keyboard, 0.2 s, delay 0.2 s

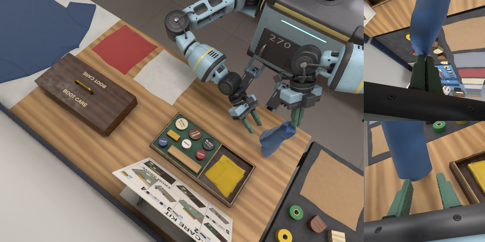R 345 829 363, 57 53 -62, -74 0 -68, 40. L 412 654 306, 17 82 -55, 95 1 31, 2. Base. Camera 969, 5 91 42, 100 -6 0

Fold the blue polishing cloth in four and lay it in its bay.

R> f2 q3 L> s1 e6 z3
